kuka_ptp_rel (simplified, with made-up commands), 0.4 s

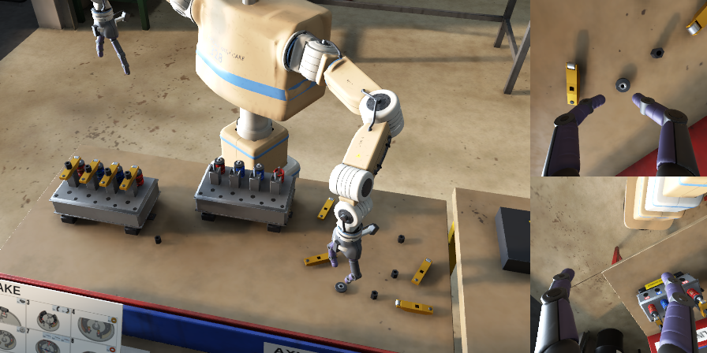R joints 143 43 -116 118 -83 37 69, 324 -304 299, 0 0 -100, 0 100 0, 126, tips 0 -74 146, 0 74 147. L joints 109 74 -129 68 -72 13 -22, 312 626 71, 0 -1 -100, 28 96 -1, 40, tips 0 29 146, 0 -28 146. Torso joints 504. Base. Camera 1024 1033 1142, -53 -50 -68, -70 72 1

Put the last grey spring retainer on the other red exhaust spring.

R: PTP_REL {A1 -0.16, A2 0.05, A3 -0.01, A4 0.15, A5 0.14, A6 -0.18, A7 0.16}
L: PTP_REL {A1 -5.00, A2 -0.62, A3 4.08, A4 -3.65, A5 0.43, A6 0.37, A7 -2.38}
L: GRIP(39.5)
SET_torso({t1 1.2})
